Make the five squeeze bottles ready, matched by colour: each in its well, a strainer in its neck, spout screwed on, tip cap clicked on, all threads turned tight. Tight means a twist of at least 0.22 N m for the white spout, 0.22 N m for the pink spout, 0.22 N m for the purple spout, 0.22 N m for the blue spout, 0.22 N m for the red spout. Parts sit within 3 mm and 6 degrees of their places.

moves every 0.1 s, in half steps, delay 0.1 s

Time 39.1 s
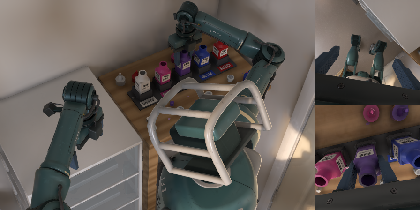C550 R530814563500600500584500554041e596779533 L460769434500600500544501590110e451726360

R500522500
hold
hold
R500500500
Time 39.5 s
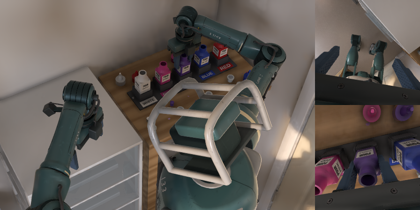C550 R530818563500600500584500554041e597779532 L460769434500600500544501590110e451726360

hold
R500500500500500500515
hold
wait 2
R500498500
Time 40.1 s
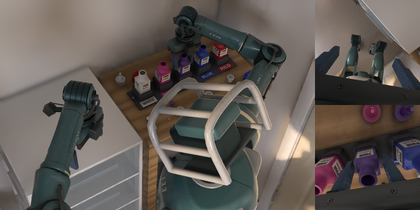C550 R530818563500600500584500554056e597779532 L460769434500600500544501590110e451726360

R500484500
R500470500
R501470496
R506480489499502499500
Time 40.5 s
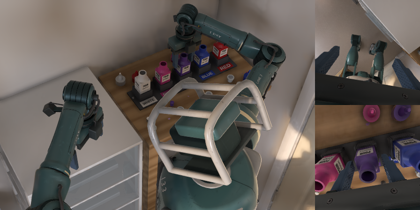C550 R530815563500600500584500554056e597779533 L460769434500600500544501590110e451726360

R525490463
R546498433500502500500e556512463
R564512411500504500500e576518442
R572528406500504500481e584510428
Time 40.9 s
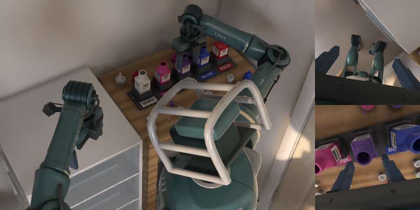C550 R535813556500600500585500553056e602779529 L460769434500600499544501590110e451727360

R568548424e584502420
R560560447499502499500e564500428
R542552471
R525534486499502501500
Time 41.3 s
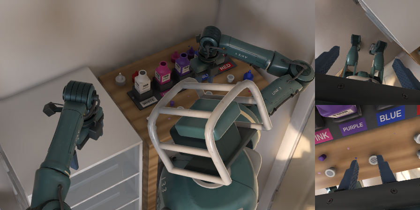C550 R550822540500600501586499551037e619781514 L460769434500600500544501590110e451726360

R511518494
hold
hold
hold
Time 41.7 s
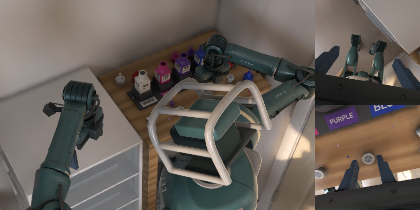C550 R553827538499600500587500550037e622781510 L460769434500600500544501590110e451727360

R501510501
R503518503
R503520503
R501516501
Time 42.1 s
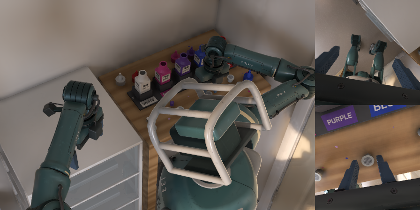C550 R553829539500600500587500550037e623781510 L460769434500600500544501590110e451727360

R500510500
hold
hold
R500500500501500499485
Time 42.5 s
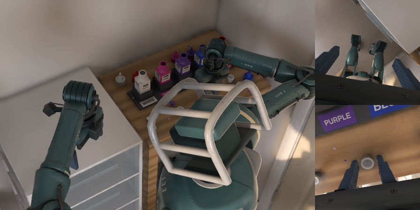C550 R553831539500600500587500550037e623781509 L460769434500600500544501590110e451727360

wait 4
R500500500500500500495
hold
hold
R500484500
